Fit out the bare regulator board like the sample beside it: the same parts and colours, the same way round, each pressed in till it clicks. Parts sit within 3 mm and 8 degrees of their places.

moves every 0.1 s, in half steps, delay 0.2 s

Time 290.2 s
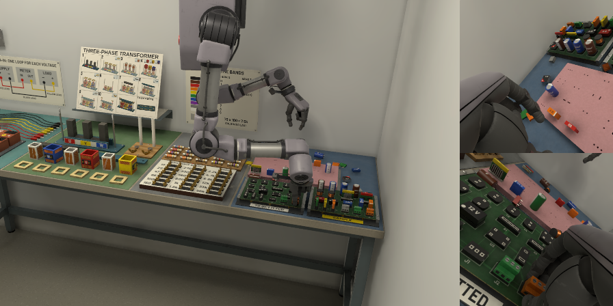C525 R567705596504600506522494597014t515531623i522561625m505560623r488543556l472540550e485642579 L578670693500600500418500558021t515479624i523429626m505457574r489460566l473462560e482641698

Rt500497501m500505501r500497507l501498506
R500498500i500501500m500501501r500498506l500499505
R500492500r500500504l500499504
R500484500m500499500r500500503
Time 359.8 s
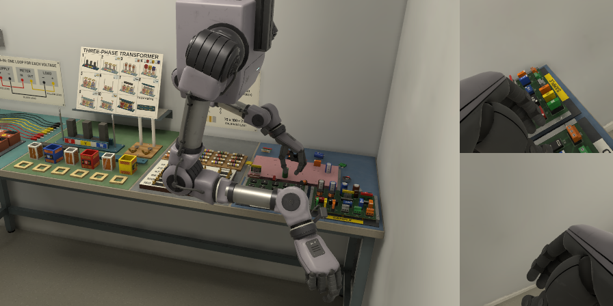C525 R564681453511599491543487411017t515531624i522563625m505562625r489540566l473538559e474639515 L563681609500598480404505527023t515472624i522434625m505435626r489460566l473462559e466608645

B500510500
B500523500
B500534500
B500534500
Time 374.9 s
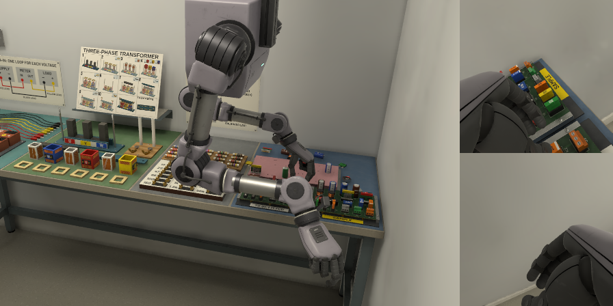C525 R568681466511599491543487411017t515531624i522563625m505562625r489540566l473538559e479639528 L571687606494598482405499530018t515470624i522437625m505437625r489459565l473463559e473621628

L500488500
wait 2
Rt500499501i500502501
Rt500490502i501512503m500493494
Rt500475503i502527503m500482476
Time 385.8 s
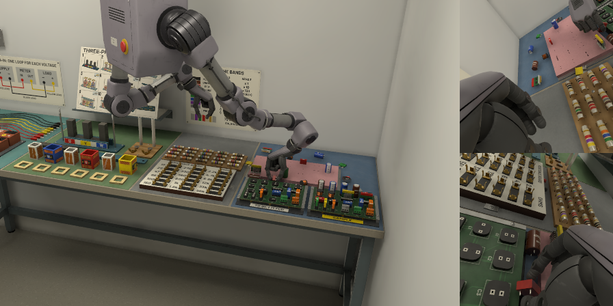C525 R553707643495598479416507554007t515531624i522562626m505544574r489540566l473538560e514625610 L477670714500600500400500499018t515470624i522437625m505437625r489460566l473462559e397641663

Rt500504500i500494500
Rt500505500
Rt500503499i499496498r500500499l500500499
Rt501508497i499491496m500500498r500500498l500500498
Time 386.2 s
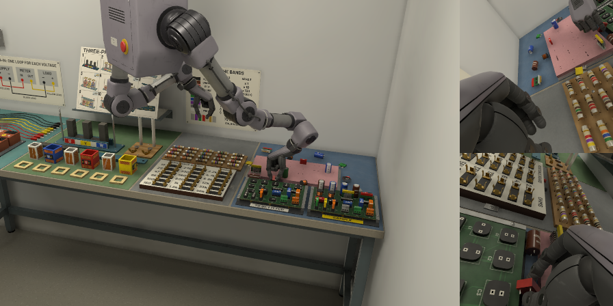C525 R553707643495598479416507554000t515535625i521558626m505544574r489540566l473538560e514625610 L477670714500600500400500499018t515470624i522437625m505437625r489460566l473462559e397641663

Rt502512495i499487494m500500497r500500497l500500497
Rm500500497r500500497
R500500500t502512496i499487495m500500497r500500497l500500498
Rm500500497r500500497l500500498
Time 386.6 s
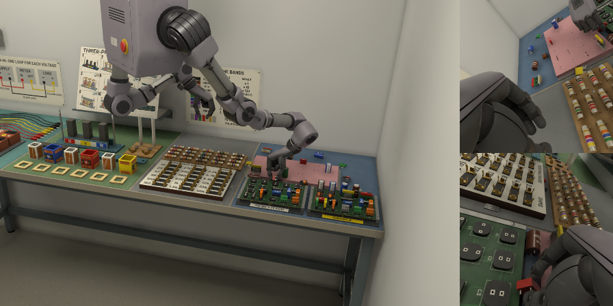C525 R553707643495598479416507554000t515537624i521556625m505544573r489540564l473538558e514625609 L477670714500600500400500499018t515470624i522437625m505437625r489460566l473462559e397641663

Rm500500497r500500497l500500498
hold
Rt503512496m500500497r500501497l500501498
R500498500
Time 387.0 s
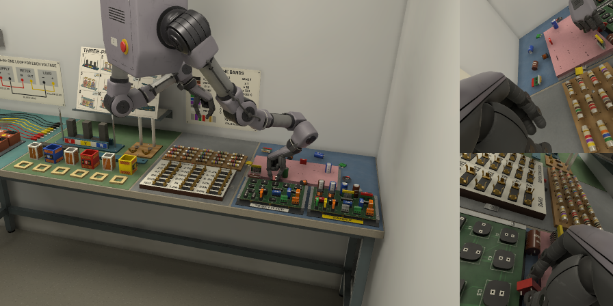C525 R553707643495598479416507554000t514537624i521556625m505544569r489540561l473538556e514625609 L477670714500600500400500499018t515470624i522437625m505437625r489460566l473462559e397641663

R500480500
R501458502m500500497r500501498l500501498
R499440507504500500500
R500434515513500499500
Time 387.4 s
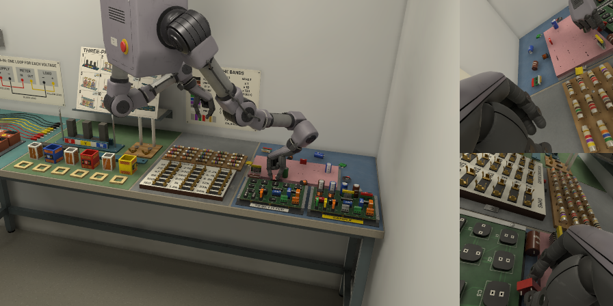C525 R553705643495598479416507554000t514537624i521556625m505544566r488541558l473539553e513626609 L477670714500600500400500499018t515470624i522437625m505437625r489460566l473462559e397641663

R502454523523502498500t504512496m500501499r500501499l500501499
R502482530532502499500
R502496534537500499500
R501500537539500498500
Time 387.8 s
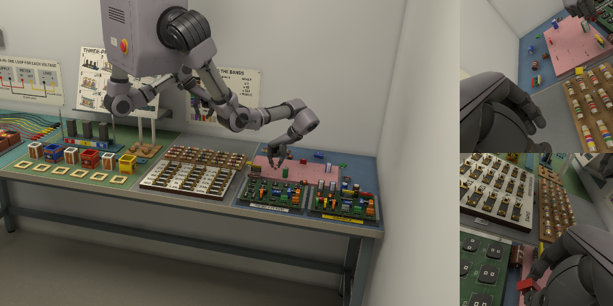C525 R553693646497599489417503555000t514537624i521556625m505544563r488542556l472540552e508630605 L477670714500600500400500499018t515470624i522437625m505437625r489460566l473462559e397641663

R502500539538502496500
R501500537538502496500
R503500536539502498500
R503500536539502498500
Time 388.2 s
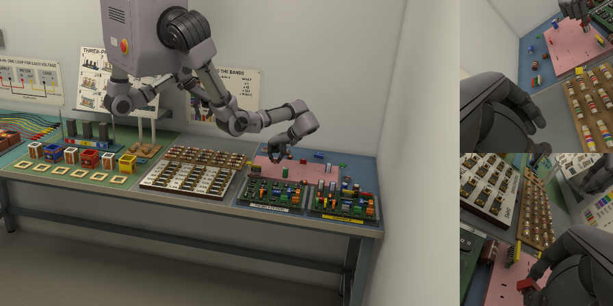C525 R554693655499599516417490554000t515537624i521556625m505545563r488543556l472540551e508632600 L477670714500600500400500499018t515470624i522437625m505437625r489460566l473462559e397641663

R503498536538502496500
R500504535538502496500
R500522530533502496500
R503540525525500497500
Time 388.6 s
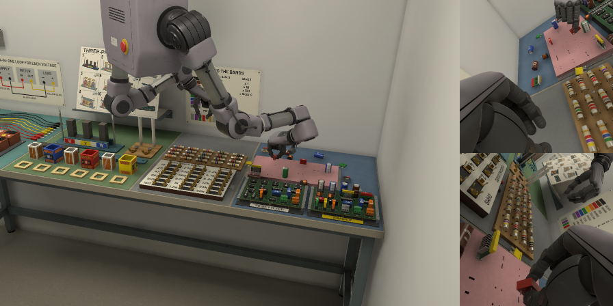C525 R554692663501592540417478551000t515537624i521556625m505545563r488543556l472540551e508633597 L477670714500600500400500499018t515470624i522437625m505437625r489460566l473462559e397641663

R502548514
R502550505504500500500
R500538500
R499526498
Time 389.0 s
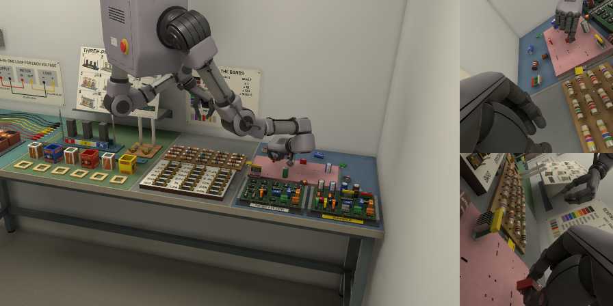C525 R555698670503581559417470546000t515537624i521556625m505545563r488543556l472540551e513630599 L477670714500600500400500499018t515470624i522437625m505437625r489460566l473462559e397641662

R499514498
hold
hold
hold
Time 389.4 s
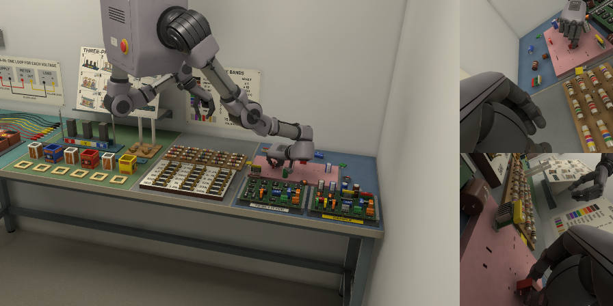C525 R555705670503580559417469546000t515537624i521556625m505545563r488543556l472540551e518625603 L477670714500600500400500499018t515470624i522437625m505437625r489460566l473462559e397641662

Rt502506499i500493498
Rt500499500i500499500
Ri500501500
hold
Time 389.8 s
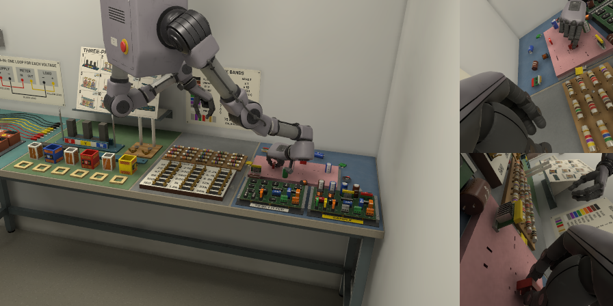C525 R555705670503581559417469546000t515536624i521556626m505545563r488543556l472540551e518625603 L477670714500600500400500499018t515470624i522437625m505437625r489460566l473462559e397641663

Rt500499500i500501500
hold
Rt500495500i500505499m500500501r500500501
Rt501492500i501506499m500499505r500498505l500498504
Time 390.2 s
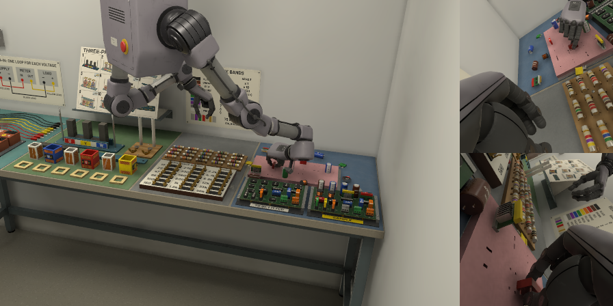C525 R555705670503581559417469546001t514535624i521558626m505545563r488543556l472540551e518625603 L477670714500600500400500499018t515470624i522437625m505437625r489460566l473462559e397641663

Rt501491500m500500506r500497506l501497506
Rt501492501m500500506r500498507
R500494500t501493501m500500506r500499505l500499504
R499482498t502493501m500499505r500500504l500500503
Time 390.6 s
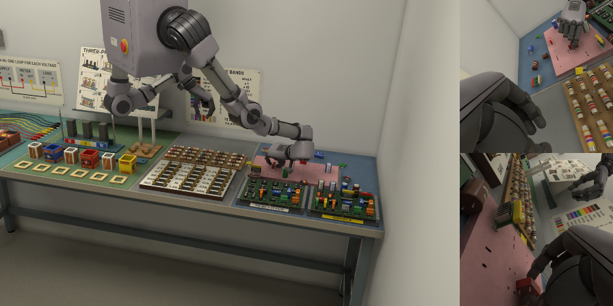C525 R555705670503581559417469546009t514530623i522564625m505544568r489540561l473538556e518625603 L477670714500600500400500499018t515470624i522437625m505437625r489460566l473462559e397641663

R498468501500502491500t501497501
R496458502500504480500t500503500
R494464501500504480500t499505500
hold
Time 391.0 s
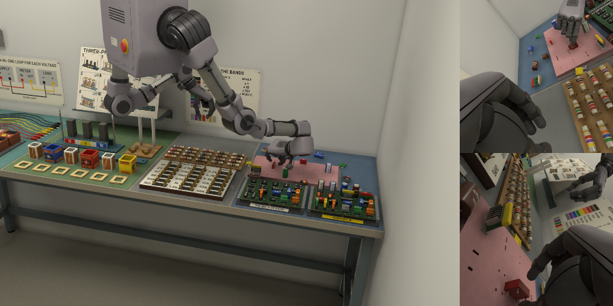C525 R555700670508581559416474547015t516524625i522564625m505543574r489540565l473538559e513630599 L477670714500600500400500499018t515470624i522437625m505437625r489460566l473462559e397641663

hold
hold
R500500500
R500500500498506505500t500495500i500505501
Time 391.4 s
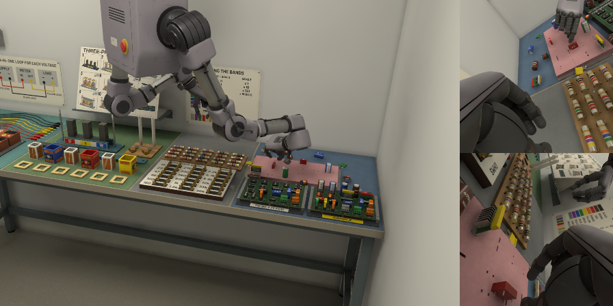C525 R555697670514580559415479548010t515529624i522564625m505543574r489540566l473538559e505634596 L477670714500600500400500499018t515470624i522437625m505437625r489460566l473462559e397641663

R503500501491516515500t500492500i501508501
R503502501487524521500t500489500i501511500
R503502503486526522500t500491500i501508500
R501502502486526524500
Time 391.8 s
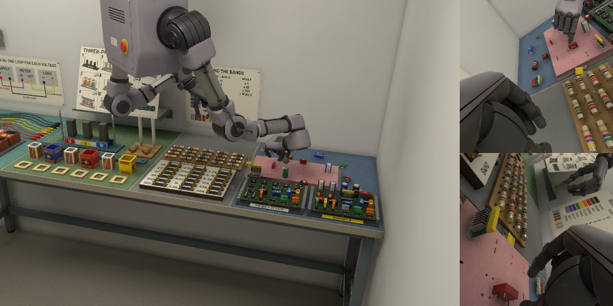C525 R555697670512583554420476555018t515523624i523570626m505543574r489540566l473538559e505634595 L477670714500600500400500499018t515470624i522437625m505437625r489460566l473462559e397641663

R503502503488526523500i500502500
R503502501486526524500
R503502501486526522500
R503502503486526522500
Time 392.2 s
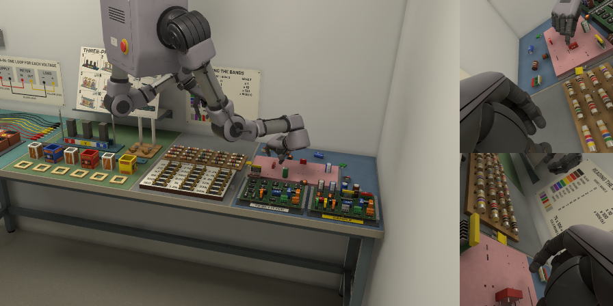C525 R555698670507590544438469572029t515516624i523576626m505543574r489540566l473538559e504635596 L477670714500600500400500499018t515470624i522437625m505437625r489460566l473462559e397641663

R503504503487526521500
R503502503488526523500
R503504501486526524500
R504504500486526522500
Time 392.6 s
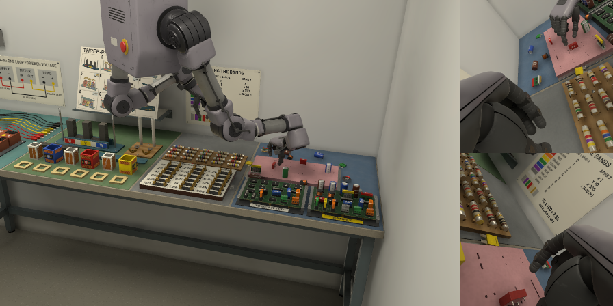C525 R556698670499594534459468585029t515516624i523577626m505543574r489540566l473538559e504635596 L477670714500600500400500499018t515470624i522437625m505437625r489460566l473462559e397641663

R505502502486526522500
R504502500486526524500
R503504501486526524500
R503504501486526522500
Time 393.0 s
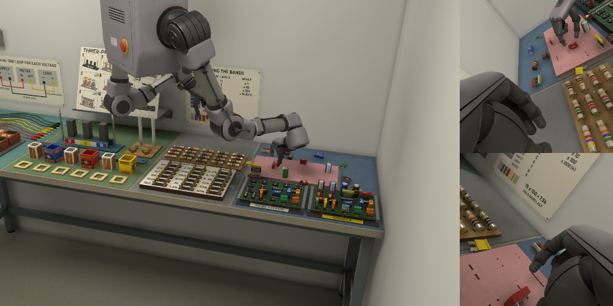C525 R556699670488596526482472594029t515516624i523577626m505543574r489540566l473538559e503634598 L477670714500600500400500499018t515470624i522437625m505437625r489460566l473462559e397641663

R503504503487526521500
R505504502487526521500
R504504500486526522500
R504504500486526524500
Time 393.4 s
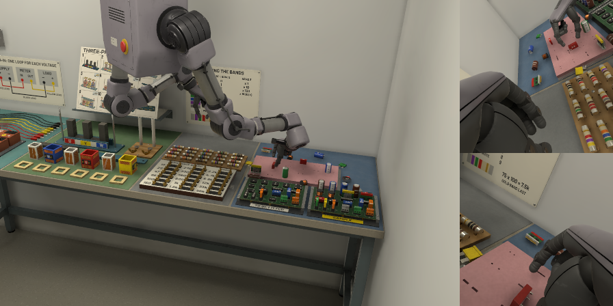C525 R556700670476595520505481598029t515516624i523577626m505543574r489540566l473538559e503634599 L477670714500600500400500499018t515470624i522437625m505437625r489460566l473462559e397641663

R504504500486526524500
R506504499486526522500
R504504500486526522500
R502510499487524521500
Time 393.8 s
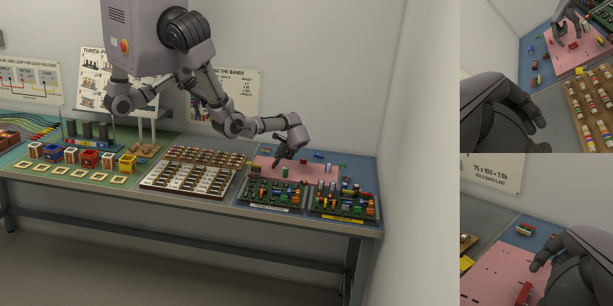C525 R557701670463591516526493596029t515516624i523577626m505543574r489540566l473538559e504633601 L477670714500600500400500499018t515470624i522437625m505437625r489460566l473462559e397641663

R500516500488522518500
R498520501490516513500
R495522502496508506500
R495520502
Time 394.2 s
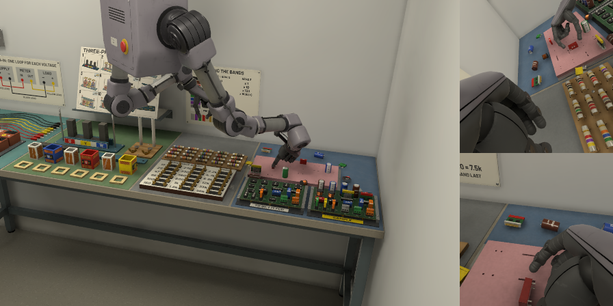C525 R557703670452586516542507590029t515516624i523577626m505543574r489540566l473538559e506632602 L477670714500600500400500499018t515470624i522437625m505437625r489460566l473462559e397641663

hold
hold
hold
Rt500504500i500497500
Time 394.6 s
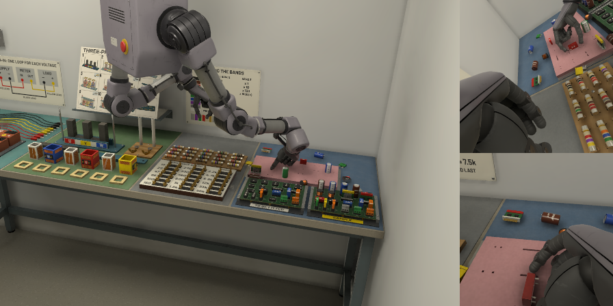C525 R556706670451586516544509589029t515516624i523577626m505543574r489540566l473538559e506631604 L477670714500600500400500499018t515470624i522437625m505437625r489460566l473462559e397641663

Rt500506500i499495500
hold
Rt500505500i499495500
Rt500504500i499495500
Rt500504500i499495500
